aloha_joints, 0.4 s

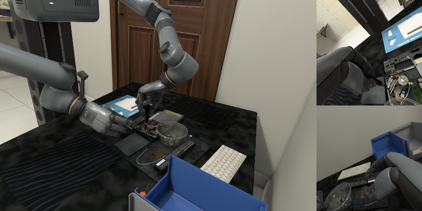R joints 29 61 -69 109 145 28 -10, 518 -95 642, 30 81 -50, 94 -35 0, 8, tips 17 29 123, 25 64 125, 6 44 75, -13 40 67. L joints 58 26 -71 66 107 -89 -117, 486 50 623, -5 -8 -100, 94 33 -7, 7, tips 16 -34 123, 24 -57 124, 6 -59 124, -14 -43 56. Torso joints 526. Base. Camera 883 -468 960, -50 74 -44, 81 59 7
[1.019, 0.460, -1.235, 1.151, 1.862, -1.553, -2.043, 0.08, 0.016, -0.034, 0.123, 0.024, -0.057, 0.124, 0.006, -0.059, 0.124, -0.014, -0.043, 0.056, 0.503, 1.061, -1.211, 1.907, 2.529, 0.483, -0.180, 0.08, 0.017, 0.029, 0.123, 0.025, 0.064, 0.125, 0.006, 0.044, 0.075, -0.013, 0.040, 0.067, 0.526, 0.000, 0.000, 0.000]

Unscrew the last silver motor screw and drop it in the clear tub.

[1.167, 0.240, -1.456, 0.999, 1.698, -1.809, -2.690, 0.00, 0.022, -0.069, 0.106, 0.023, -0.039, 0.116, 0.006, -0.039, 0.112, -0.013, -0.042, 0.057, 0.505, 1.064, -1.212, 1.910, 2.533, 0.483, -0.182, 0.08, 0.016, 0.029, 0.124, 0.025, 0.063, 0.125, 0.006, 0.044, 0.075, -0.013, 0.040, 0.066, 0.525, 0.000, 0.000, 0.000]
